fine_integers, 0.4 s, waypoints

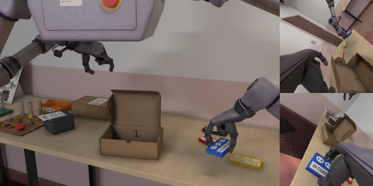R 191 -318 126, -1 -1 -100, 49 87 -1, 50, tips 15 16 124, 23 80 125, 5 80 125, -12 42 56, -28 40 51. L 331 126 335, 45 -18 -88, -6 97 -23, 41, tips 15 -8 118, 24 -84 120, 5 -44 74, -11 -40 66, -27 -38 59. Base. Camera -652 -231 533, 94 20 -27, 21 -98 -1
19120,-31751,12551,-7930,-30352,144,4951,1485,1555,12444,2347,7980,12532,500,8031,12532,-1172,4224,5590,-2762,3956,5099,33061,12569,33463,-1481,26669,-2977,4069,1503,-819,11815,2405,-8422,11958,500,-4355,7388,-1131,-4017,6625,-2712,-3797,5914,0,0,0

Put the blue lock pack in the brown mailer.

19322,-31487,12550,-7931,-30358,126,3473,1601,3068,12232,2257,7187,12520,500,7238,12395,-1148,4143,5638,-2729,3923,5175,33195,12748,33524,-1473,26663,-2963,4038,1493,-813,11818,2382,-8378,11956,500,-4354,7379,-1109,-4026,6624,-2692,-3807,5914,4251,5966,-1040
